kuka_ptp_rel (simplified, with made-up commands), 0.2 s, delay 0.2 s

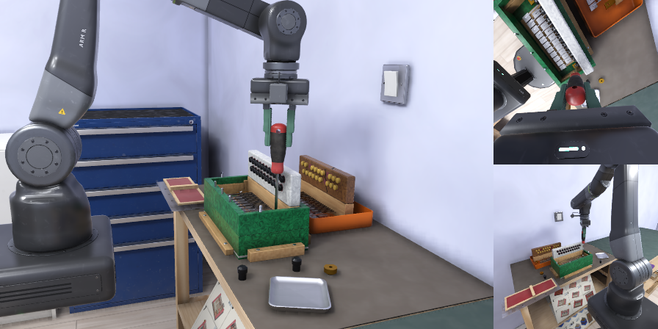R joints 5 23 87 0 70 -67, 498 -104 236, 0 1 -100, 88 -47 0, 31. Torso joints 487. Base. Camera 161 -893 387, 32 92 -23, 95 -32 1

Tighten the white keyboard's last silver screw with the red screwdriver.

PTP_REL {A1 0.25, A2 0.14, A3 0.22, A4 0.35, A5 -0.59, A6 -16.84}
GRIP(22.4)
